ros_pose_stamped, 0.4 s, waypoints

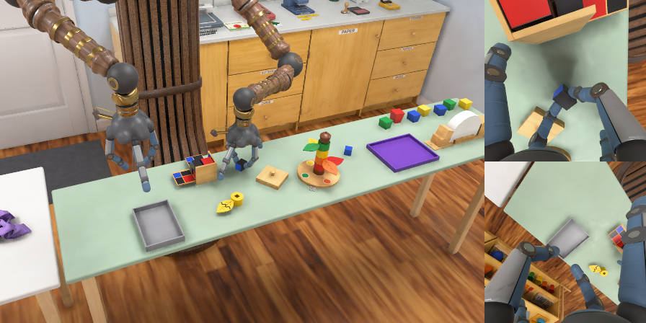R 748 -331 267, 0 0 -100, 1 100 0, 38, tips 0 -29 178, 143 0 160, 0 29 179, -146 0 158. L 598 103 41, 0 0 -100, -87 -48 0, 25, tips 0 22 178, 130 0 169, 0 -23 178, -130 0 169. Base. Camera 1811 -499 1080, -71 35 -61, 42 91 4
right_pose: {position: {x: 0.7475, y: -0.3305, z: 0.2671}, orientation: {x: -0.003, y: -1.000, z: -0.001, w: 0.001}}
right_gripper: {position: 0.0385}
right_thumb: {thumb_x: 0.0000, thumb_y: -0.0288, thumb_z: 0.1784}
right_index: {index_x: 0.1434, index_y: -0.0001, index_z: 0.1599}
right_middle: {middle_x: 0.0001, middle_y: 0.0293, middle_z: 0.1786}
right_ring: {ring_x: -0.1458, ring_y: 0.0000, ring_z: 0.1577}
left_pose: {position: {x: 0.5983, y: 0.1028, z: 0.0410}, orientation: {x: -0.862, y: 0.507, z: 0.000, w: 0.002}}
left_gripper: {position: 0.0251}
left_thumb: {thumb_x: 0.0000, thumb_y: 0.0222, thumb_z: 0.1783}
left_index: {index_x: 0.1298, index_y: 0.0000, index_z: 0.1689}
left_middle: {middle_x: 0.0000, middle_y: -0.0225, middle_z: 0.1785}
left_ring: {ring_x: -0.1301, ring_y: 0.0000, ring_z: 0.1689}
base: {forward: 0.0000, left: 0.0000, turn_left: 0.000}

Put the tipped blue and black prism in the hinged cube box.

right_pose: {position: {x: 0.7472, y: -0.3302, z: 0.2674}, orientation: {x: -0.003, y: -1.000, z: -0.002, w: 0.001}}
right_gripper: {position: 0.0386}
right_thumb: {thumb_x: 0.0000, thumb_y: -0.0289, thumb_z: 0.1784}
right_index: {index_x: 0.1473, index_y: -0.0001, index_z: 0.1560}
right_middle: {middle_x: 0.0001, middle_y: 0.0287, middle_z: 0.1786}
right_ring: {ring_x: -0.1462, ring_y: 0.0000, ring_z: 0.1579}
left_pose: {position: {x: 0.5865, y: 0.0772, z: 0.1159}, orientation: {x: -0.822, y: 0.566, z: -0.037, w: 0.049}}
left_gripper: {position: 0.0105}
left_thumb: {thumb_x: 0.0000, thumb_y: 0.0149, thumb_z: 0.1745}
left_index: {index_x: 0.1175, index_y: 0.0000, index_z: 0.1758}
left_middle: {middle_x: 0.0001, middle_y: -0.0116, middle_z: 0.1727}
left_ring: {ring_x: -0.1177, ring_y: 0.0000, ring_z: 0.1758}
base: {forward: 0.0001, left: 0.0000, turn_left: 0.000}
